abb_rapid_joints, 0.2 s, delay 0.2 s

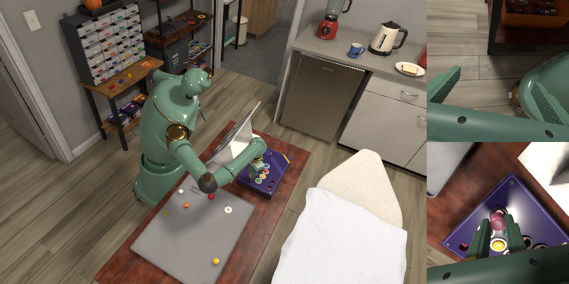R joints 112 59 -75 106 -134 130 -31, 563 -309 814, 0 -1 -100, -52 85 0, 23. L joints -63 28 31 129 109 -39 -78, 209 353 558, 49 -42 -77, -65 -76 0, 110. Torso joints 81. Base. Camera 403 -1207 1930, -4 71 -71, 100 8 3
T_ROB_R: MoveAbsJ [112.3,58.8,-75.2,106.0,-134.4,129.9,-31.2], vmax, fine, tool0;
T_ROB_R: g_MoveTo 22.8;
T_ROB_L: MoveAbsJ [-62.8,28.2,31.0,128.6,109.1,-38.5,-78.4], vmax, fine, tool0;
T_ROB_L: g_MoveTo 110.0;
Set_torso [81.5];
Set_base [0.0,0.0,0.0];

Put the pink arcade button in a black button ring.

T_ROB_R: MoveAbsJ [111.9,58.0,-75.0,105.4,-134.6,129.4,-30.5], vmax, fine, tool0;
T_ROB_R: g_MoveTo 0.0;
T_ROB_L: MoveAbsJ [-62.8,28.2,31.0,128.6,109.1,-38.6,-78.5], vmax, fine, tool0;
Set_base [0.0,0.1,0.0];
